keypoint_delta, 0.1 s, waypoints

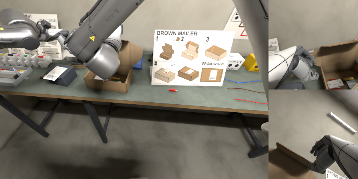R -86 224 523, 4 56 83, 9 -83 55, 31, tips 15 27 134, 25 74 135, 7 73 135, -11 74 131. L -296 312 570, 45 89 8, -1 10 -100, 29, tips 15 -28 135, 25 -74 136, 6 -74 136, -12 -74 131. Base. Camera 508, 0 73 69, 100 0 0

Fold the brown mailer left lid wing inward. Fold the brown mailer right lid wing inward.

R539488503479522476489524491t500500500i500499501m500500500r500499500 L486466533502499495502499504t500500500i500500500m500500500r500500500 B500499501
